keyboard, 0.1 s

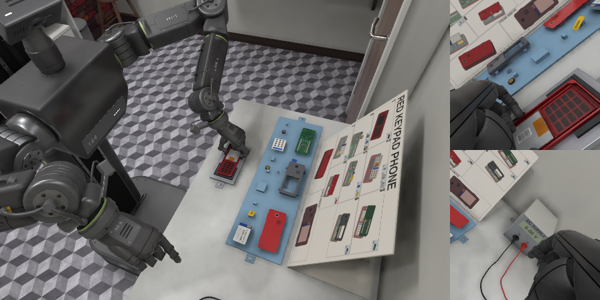R -170 521 188, 0 100 0, 93 0 -37, 61, tips 13 -11 103, 13 89 104, 5 37 63, -9 34 56, -18 33 50. L -28 744 563, -5 99 -10, -92 0 40, 26, tips 14 -12 91, 14 -66 92, 5 -36 62, -8 -34 54, -18 -33 49. Camera 760, -6 78 62, 100 7 0

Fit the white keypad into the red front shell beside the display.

L> r2 s1 x1 little 0 0 1
